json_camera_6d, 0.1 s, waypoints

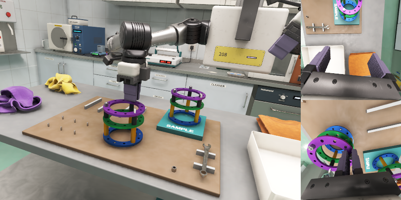R -56 -13 571, -8 94 34, 37 -29 88, 9. L 350 -134 517, -47 73 50, 50 -24 83, 94. Camera 317, 8 -94 -34
{"right": {"position": [-0.056, -0.013, 0.571], "rotation": [-0.925, -0.199, 0.323, 0.370, -0.292, 0.882], "gripper": 0.009}, "left": {"position": [0.350, -0.134, 0.517], "rotation": [-0.726, -0.638, 0.257, 0.505, -0.241, 0.829], "gripper": 0.094}}

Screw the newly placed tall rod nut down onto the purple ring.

{"right": {"position": [-0.056, -0.014, 0.571], "rotation": [-0.809, -0.262, 0.525, 0.582, -0.235, 0.779], "gripper": 0.017}, "left": {"position": [0.350, -0.134, 0.517], "rotation": [-0.726, -0.638, 0.257, 0.505, -0.241, 0.829], "gripper": 0.094}}
